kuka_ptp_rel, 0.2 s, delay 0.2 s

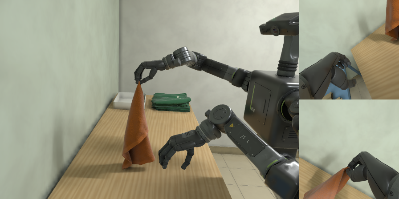R joints 105 37 -86 108 44 -78 75, 566 -111 453, 46 0 -89, 89 0 46, 0, tips 15 48 121, 16 60 125, 4 57 124, -12 53 122, -28 56 109. L joints 51 63 -51 137 38 -83 63, 415 232 261, 17 0 -99, -99 0 -17, 50, tips 15 -14 124, 21 -79 125, 4 -80 125, -13 -80 122, -28 -82 110. Torso joints 377. Base. Camera 485 888 678, 3 -96 -29, -100 -5 5

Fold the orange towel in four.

R: PTP_REL {A1 3.02, A2 0.76, A3 2.35, A4 -0.03, A5 2.63, A6 -1.71, A7 -2.74}
L: GRIP(50.4)
